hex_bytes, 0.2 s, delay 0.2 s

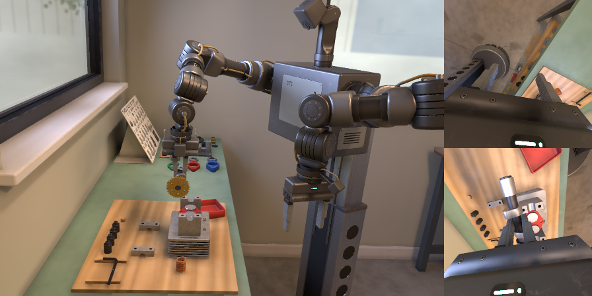R -107 460 1145, 0 100 0, 100 0 4, 18. L 229 454 853, 0 100 0, -96 0 -29, 80. Base. Camera 1533, 2 30 95, 100 -6 0

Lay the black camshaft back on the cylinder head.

76F85B928800800800EDB8057FF80280080080044F800800800
